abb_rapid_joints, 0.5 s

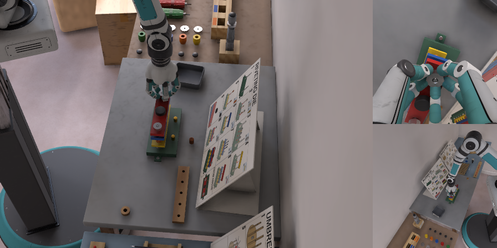R joints 21 47 119 0 15 36, 455 -153 130, -1 0 -100, 54 -84 0, 21, tips 0 -18 147, 17 -5 146, 10 16 146, -10 15 146, -17 -5 146. Torso joints 885. Base. Camera 191 -1216 1346, 19 59 -79, 95 -31 0
MoveAbsJ [21.3,47.1,118.6,-0.2,14.6,36.2], vmax, fine, tool0;
g_MoveTo 21.2;
Set_thumb [0.0,-18.2,146.7];
Set_index [17.3,-4.9,146.4];
Set_middle [10.4,16.0,145.9];
Set_ring [-10.1,15.4,145.9];
Set_little [-17.2,-5.5,145.9];
Set_torso [885.0];
Set_base [0.0,0.0,0.0];

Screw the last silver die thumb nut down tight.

MoveAbsJ [21.3,46.9,118.7,0.0,14.6,95.7], vmax, fine, tool0;
g_MoveTo 6.6;
Set_thumb [0.0,-0.7,137.0];
Set_index [-4.1,1.0,133.2];
Set_middle [-0.5,-3.9,132.9];
Set_ring [-0.1,-5.6,133.0];
Set_little [3.6,1.3,133.0];
Set_base [-0.1,0.0,0.0];
